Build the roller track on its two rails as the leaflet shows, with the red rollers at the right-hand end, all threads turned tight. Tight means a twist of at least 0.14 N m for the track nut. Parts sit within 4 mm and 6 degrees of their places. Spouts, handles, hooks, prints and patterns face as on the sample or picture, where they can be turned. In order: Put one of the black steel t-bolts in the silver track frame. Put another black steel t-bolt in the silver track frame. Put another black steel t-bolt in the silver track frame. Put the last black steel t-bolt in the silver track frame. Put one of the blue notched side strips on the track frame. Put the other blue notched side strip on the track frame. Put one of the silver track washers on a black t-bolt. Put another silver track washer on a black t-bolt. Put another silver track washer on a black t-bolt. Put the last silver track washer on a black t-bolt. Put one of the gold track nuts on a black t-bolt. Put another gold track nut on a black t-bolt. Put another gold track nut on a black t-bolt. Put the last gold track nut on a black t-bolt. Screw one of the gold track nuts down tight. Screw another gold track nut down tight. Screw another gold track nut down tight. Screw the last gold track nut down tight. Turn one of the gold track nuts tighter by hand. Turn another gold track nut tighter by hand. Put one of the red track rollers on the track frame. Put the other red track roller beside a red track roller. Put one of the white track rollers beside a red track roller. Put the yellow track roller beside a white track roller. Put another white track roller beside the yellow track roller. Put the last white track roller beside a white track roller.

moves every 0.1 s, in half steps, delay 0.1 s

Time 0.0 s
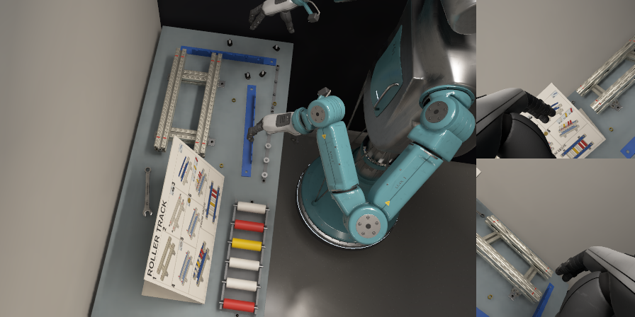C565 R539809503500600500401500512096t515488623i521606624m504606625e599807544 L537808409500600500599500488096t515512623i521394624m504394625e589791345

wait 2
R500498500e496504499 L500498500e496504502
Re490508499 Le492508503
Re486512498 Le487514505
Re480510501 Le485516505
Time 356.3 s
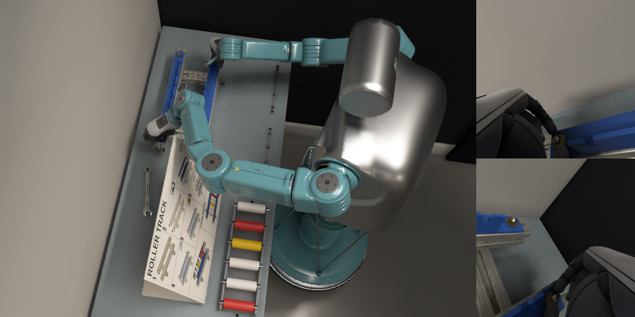C565 R496878521500600500468500595008t517531606i518564608m507544572e577840504 L453878442500600500594500535008t518470607i518437607m506456570e499810384

R501500501500492500500 L499500501499498501500t499497500i500502501
R500502503500460500500m500500501 L500498500500490500500t499495500i500505501m500500502
R499502501500424500500e554498553 L500498500500482500500i500505500
R499500501500406500500 L500500500500490500500t500499499i500502499
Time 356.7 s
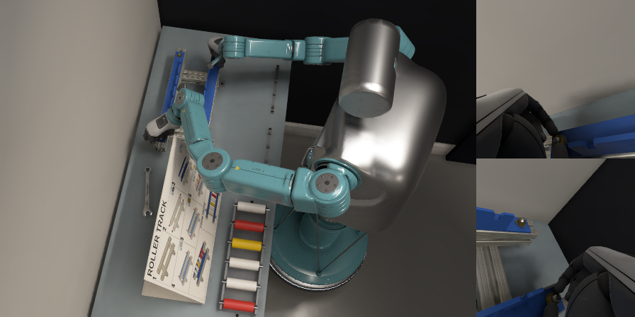C565 R496879521501600500450500587008t517531606i518564608m506543574e579840506 L453878442500600500592500540004t517468607i518440609m506456574e500810385

R499500501499402501500 L500500500500510500500t501498498i501503498m500500499
R497500500499402501500 L499502499500552500500t501492495i501508495m500500497
R497498500499402501500 L497500500497588500500t502487493i503512493
R497498500499402501500 L497500500486604501500t501488494m500500497e475478430
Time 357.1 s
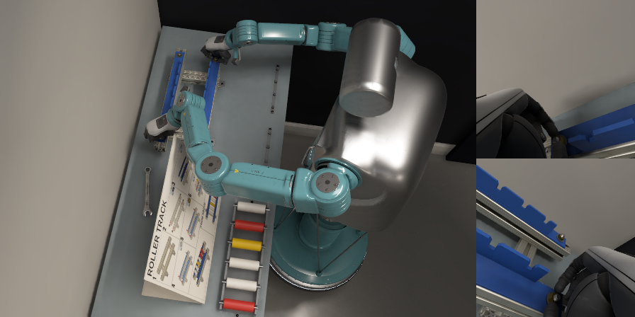C565 R496879521501600501406500533008t517531606i518564608m507544574e590837518 L452878442500600499598500519002t518466606i518442607m506456572e499810382

R499498501499408501500 L497500503475606504500t501487494i502512494m500500497
R497498503499442501500 L499500504462600514500i498511494m500500497
L499500504458590521500t501488494m500500497e493472493
L499502501471556517500t502489495i495509495m500500497
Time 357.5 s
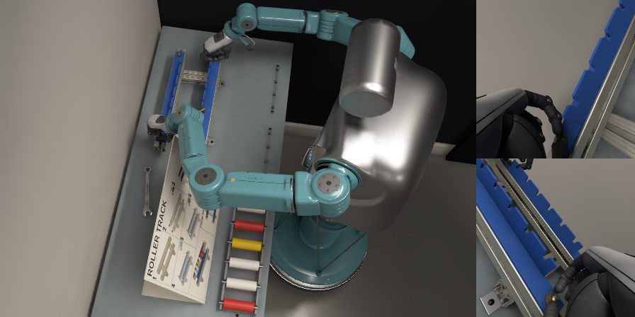C565 R495878521500600500402500481008t517531606i518564608m507544574e590830525 L452878442487597481585501448001t517466606i523443607m506456569e495805371

L499502499489522506500t502491495i498508495m500500497
L497502497499504501500i500508496m500500497
Lt502492496i501507496m500500497
Li501506496m500499498
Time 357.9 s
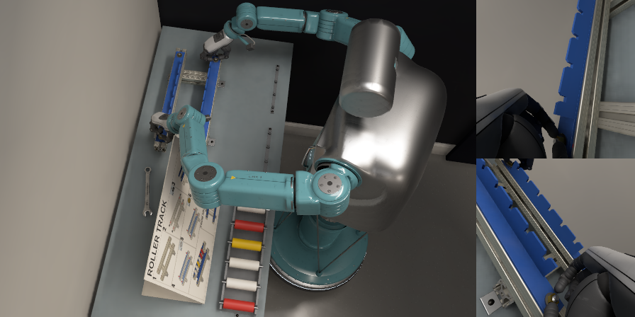C565 R495878521500600500402500481008t517531606i518564608m507544574e590830525 L452878442478595476574500433001t518466606i519443608m506456565e494803371

Rt500503500i500497500 Lt501495497i501505497
Rt501505500i501495500 L497502497499504501500t500498499i500502499m500500501
Ri501495500 L496502499496506504500t499501500i500499500
Rt500503500 L496502499499500501500
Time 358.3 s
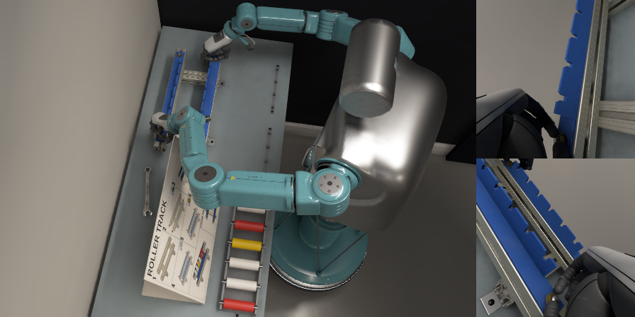C565 R495878521500600500402500481003t518533606i518560608m507544574e590830525 L452877442477594476573500432002t519466606i518442608m506456564e494803371

R500502500t500499499i500499499 L499502499505486494500t500503500i500498500
R500508500t501504497i501495497m500500498 L499502499523456484500t500503500i500497500
R500512500t501509495i501491495m500500497 L500502497537426477500t500504500i500496500e504518501
R500510500m500500497 L500500497539410482500
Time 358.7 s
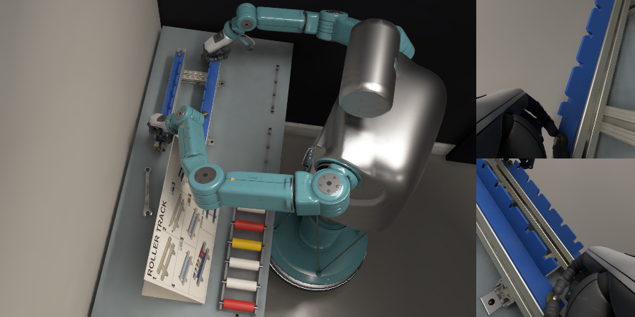C565 R495879521500600500402500481002t518534605i519558607m507544573e590830524 L452878442488598482586501449006t518469606i518440608m506456564e495804371

Rt501511496i502490496m500500497 L501500499532406489500t500501500i500497500m500501503
Rt501510496i502491496m500500497 L501502499520402496500t500499500m500500506
Rt501509496m500500497 L500502500507406501500m500500506e524516574
Ri501492496m500500497 L501500501501440501500i499500500m500500506
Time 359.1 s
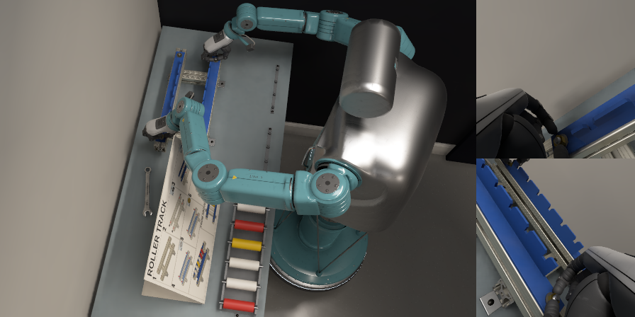C565 R495879521499600500402499481002t518534606i519558607m507544569e590830524 L452878442501600500599499517009t518471606i518436608m506457569e497809376

Rt500506498i500495498m500500497 L501500501499478501500m500500504
Rm500500497 L499502499499496501500
Rm500500497
Lm500500501
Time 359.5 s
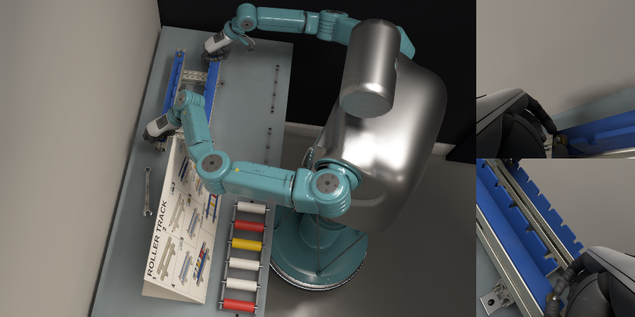C565 R495879521499600500402499481002t518534606i519558607m507544565e590830524 L453878442500600500594500535008t518470606i518436608m506457573e499810383

Rt501508497i501493497m500501498 Lt499497500i500503500
Rt501513493i502488493m500501500 Lt500495500i501505500
Rt502517491i503485491m500501500
Lt500497500i500505500
Rm500500499 Lt500501499i500501499
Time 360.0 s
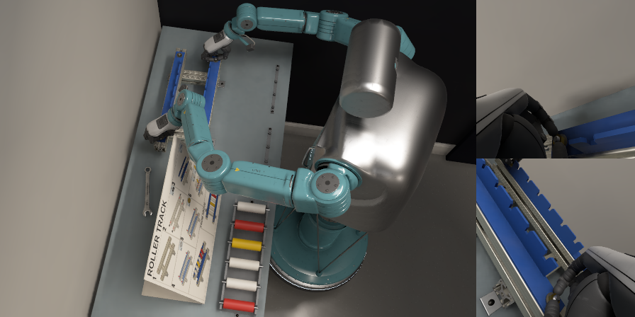C565 R495879521499600500402499481002t518534606i518558607m507545564e590830524 L453878442500600500594501534003t518467606i518440608m506457574e499810384

Lt501495496i501506496m500500498
Lt502488493i503511492m500500497
Lt502486493i503512493m500500497
L499500501t502485493i502513493m500500497
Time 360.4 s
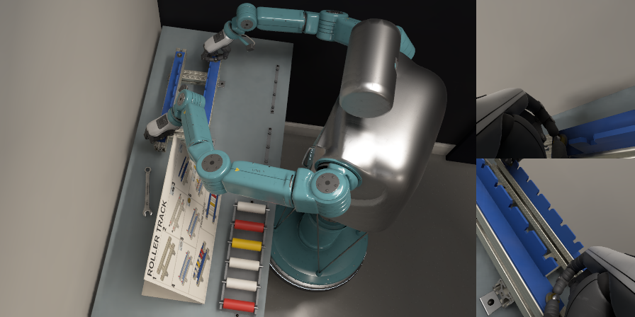C565 R495879521499600500402499481002t518534606i519558607m507545563e590830524 L453878442500600500594501534001t518466605i521442607m506457572e499810384

R500510500500508497500 L499500501500494500500t501486493i498512494m500500497
R500510500500520497500 L497502503500490500500t502487493i496511494m500500497
R500510500500524500500 L499502501499496499500t502488493i501511494m500500497
R501510501500526500500 L500504500499512499500t503489494i502510495m500500497
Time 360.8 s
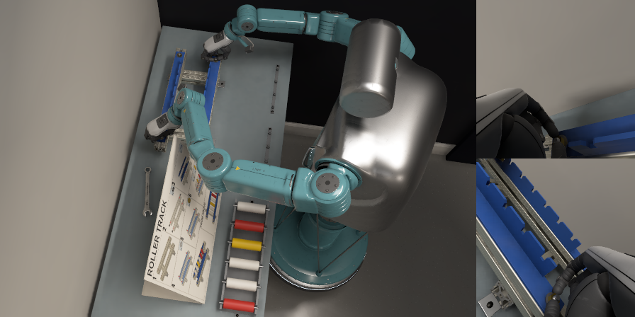C565 R495879521500600500401500490002t517534606i519558607m507545563e590831524 L453878442500600500592501538001t517466607i518442607m507457568e500810385

R501510501500526497500 L497504500500548500500t502490494i502509495m500500497
R501510501500526497500 L496504502497584500500t502491495i502508496m500500497e476484426
R501510501500526500500 L496502502486600501500i501507496m500499498
R501510501500526500500 L497502503473600505500i501507497m500499498
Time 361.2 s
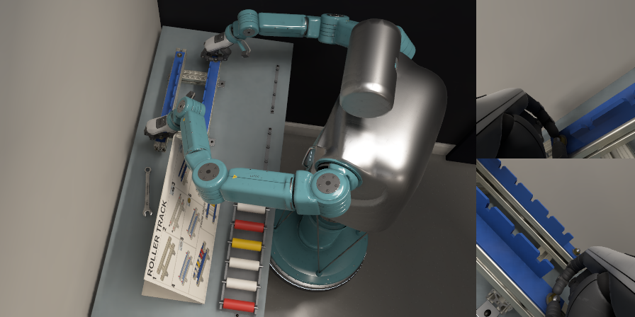C565 R495879521500600500400500508002t516534606i519558607m507545563e591833523 L452878442499600498600501497001t518466606i519443607m507457564e497809376

R501510501500526497500 L499502504462596514500t501492496e489474482
R501510501500526497500 L499502504458588521500m500499499
R501510501500528497500 L499502501472554515500t501493496i501505498
R501510501499528499500 Lt501492496i501506497
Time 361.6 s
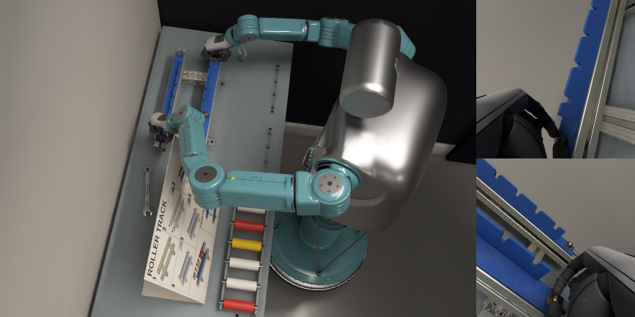C565 R495879521500600500403500526002t515534606i519558607m507545563e591835521 L452877442480595477577500436002t518466607i519443607m507455563e495804371

R501510501500526500500t506517490 L497502500499502501500
R503510503501526499500 L497504500500500500500
R503510503500528497500
R501510501500528497500
